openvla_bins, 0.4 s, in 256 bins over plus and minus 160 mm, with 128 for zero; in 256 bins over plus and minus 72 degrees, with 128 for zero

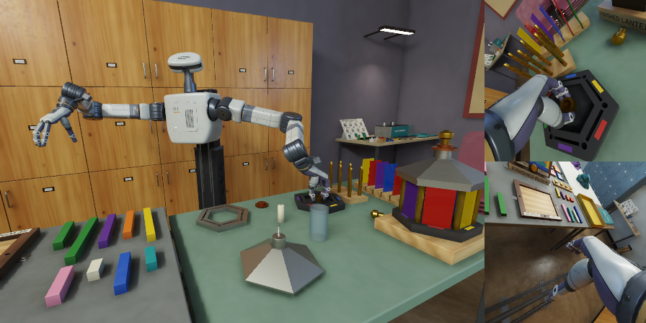R -731 -80 909, 4 98 21, -36 21 -91, 96, tips 15 -12 123, 21 106 124, 4 106 125, -13 107 122, -28 104 102. L 302 141 906, 4 98 21, -92 12 -38, 27, tips 15 -24 124, 24 -67 125, 6 -66 125, -10 -42 56, -22 -42 51. Base. Camera 368, -4 -98 -21

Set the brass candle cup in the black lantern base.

128 128 128 128 128 128 255 128 128 128 128 128 128 128 128 128 128 128 128 128 128 128 128 128 128 128 128 128 93 128 141 130 129 120 129 128 119 129 128 128 128 128 128 128 128 128 128
